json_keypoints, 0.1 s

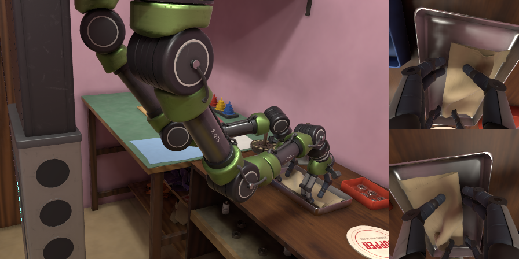R 700 -80 829, 2 0 -100, -100 1 -2, 32, tips 0 -25 145, 12 24 146, -12 24 147. L 699 81 829, 2 0 -100, 100 6 2, 32, tips 0 25 145, 12 -24 147, -12 -24 147. Base. Camera -206 -837 1445, 46 82 -35, 88 -47 6
{"right": {"points": [697.5, -80.0, 949.1, 725.8, -80.3, 829.6, 673.9, -79.8, 828.6], "thumb": [0.0, -25.1, 145.5], "index": [11.5, 23.9, 146.4], "middle": [-11.5, 23.8, 146.8]}, "left": {"points": [696.6, 80.5, 949.1, 724.8, 82.2, 829.7, 673.2, 78.9, 828.7], "thumb": [0.0, 25.1, 145.5], "index": [11.5, -23.9, 146.8], "middle": [-11.5, -23.7, 146.7]}, "base": [0.0, 0.0, 0.000]}

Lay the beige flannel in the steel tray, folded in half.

{"right": {"points": [697.3, -79.1, 940.9, 725.7, -79.5, 821.5, 673.6, -79.0, 820.5], "thumb": [0.0, -24.6, 145.4], "index": [11.5, 24.1, 146.3], "middle": [-11.5, 23.6, 146.7]}, "left": {"points": [696.7, 80.2, 941.0, 724.9, 81.8, 821.5, 673.1, 78.7, 820.5], "thumb": [0.0, 25.2, 145.9], "index": [11.5, -24.2, 146.9], "middle": [-11.5, -23.7, 146.8]}, "base": [0.0, -0.2, 0.000]}
